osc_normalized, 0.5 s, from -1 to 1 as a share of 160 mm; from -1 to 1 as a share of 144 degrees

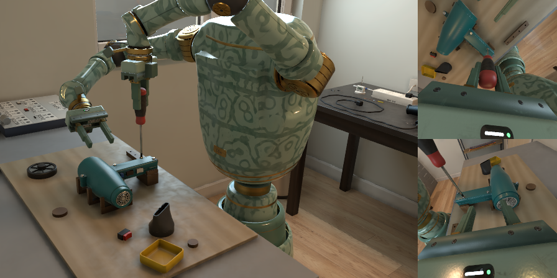R 472 -158 120, 0 91 -42, 100 1 1, 56. L 390 -64 243, 1 1 -100, -86 -51 -1, 29. Base. Camera 925 902 586, -58 -72 -37, -79 61 4

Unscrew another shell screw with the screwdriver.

[0.000, 0.000, 0.000, 0.000, 0.000, 0.000, -0.01, -0.005, -0.004, 0.001, -0.002, 0.000, 0.444, 0.98, 0.000, 0.000, 0.000]
